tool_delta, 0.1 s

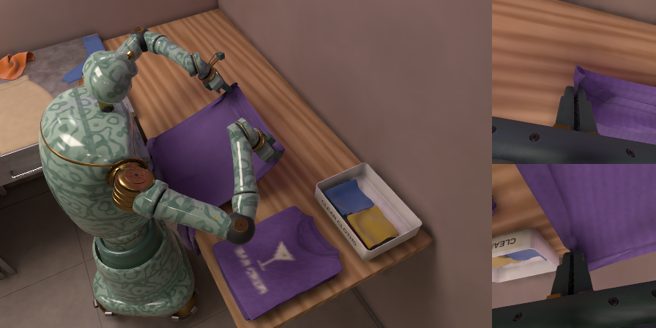R 75 1020 898, 57 78 26, -42 0 91, 3. L -100 1024 1256, 56 79 26, 43 0 -90, 4. Base. Camera 1984, -3 77 64, 100 3 0

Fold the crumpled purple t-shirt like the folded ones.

R497500508500500500498 L503500508500500500497 B500500500
